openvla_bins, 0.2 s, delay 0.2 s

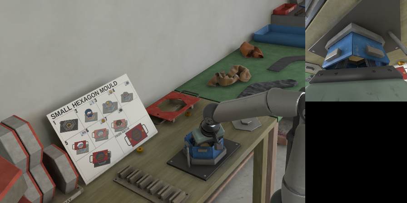R 204 182 1374, -3 62 78, -94 24 -23, 49. Base. Camera 1660, -11 -88 -46

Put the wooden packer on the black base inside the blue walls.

128 128 128 128 128 128 139 128 128 128
